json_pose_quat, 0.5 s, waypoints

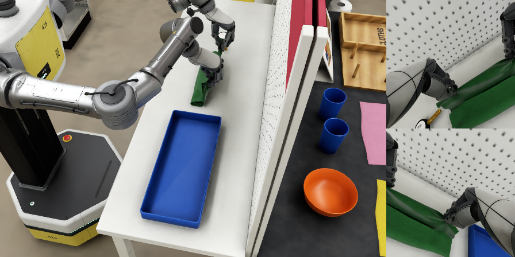R 676 102 91, 4 11 -99, 100 -6 3, 0, tips 18 47 134, 26 54 136, 6 53 135, -11 51 131. L 684 288 92, 3 -10 -99, -100 6 -4, 0, tips 17 -44 135, 26 -55 136, 4 -52 135, -11 -51 132. Base. Camera 812 -879 988, -13 63 -76, 98 20 0
{"right": {"position": [0.676, 0.102, 0.091], "rotation": [0.028, -0.728, -0.683, -0.051], "gripper": 0.000, "thumb": [0.018, 0.047, 0.134], "index": [0.026, 0.054, 0.136], "middle": [0.006, 0.053, 0.135], "ring": [-0.011, 0.051, 0.131]}, "left": {"position": [0.684, 0.288, 0.092], "rotation": [0.025, 0.685, -0.726, 0.048], "gripper": 0.000, "thumb": [0.017, -0.044, 0.135], "index": [0.026, -0.055, 0.136], "middle": [0.004, -0.052, 0.135], "ring": [-0.011, -0.051, 0.132]}, "base": [0.000, 0.000, 0.000]}

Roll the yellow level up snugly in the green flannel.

{"right": {"position": [0.581, 0.109, 0.061], "rotation": [-0.043, -0.720, -0.683, -0.113], "thumb": [0.023, 0.085, 0.111], "index": [0.018, 0.029, 0.123], "middle": [0.005, 0.042, 0.129], "ring": [-0.011, 0.052, 0.132]}, "left": {"position": [0.591, 0.295, 0.059], "rotation": [-0.038, 0.676, -0.727, 0.116], "thumb": [0.023, -0.086, 0.112], "index": [0.018, -0.029, 0.123], "middle": [0.005, -0.043, 0.130], "ring": [-0.011, -0.052, 0.132]}}
